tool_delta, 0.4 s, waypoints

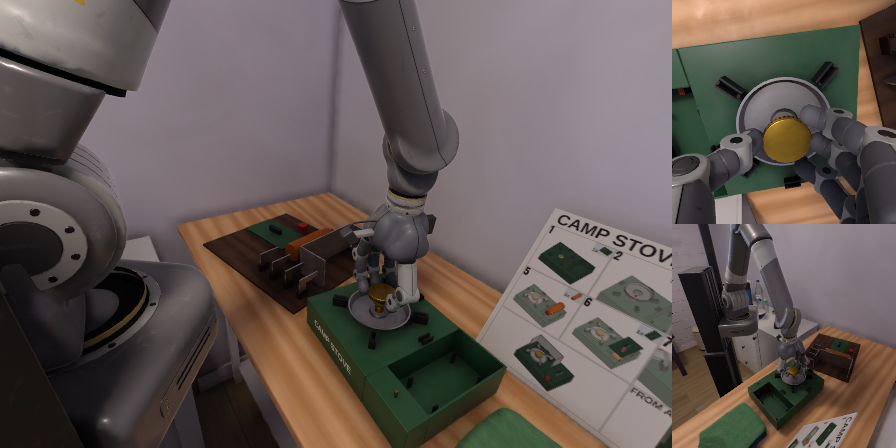R 109 376 475, -4 100 8, -34 -9 93, 44, tips 0 -32 176, 30 24 177, 0 36 179, -30 23 177. Base. Camera 508, 2 46 89, 100 -5 0

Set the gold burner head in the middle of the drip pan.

R501500505500500500485t500509498i500500500m500484496r500500500 B500500500
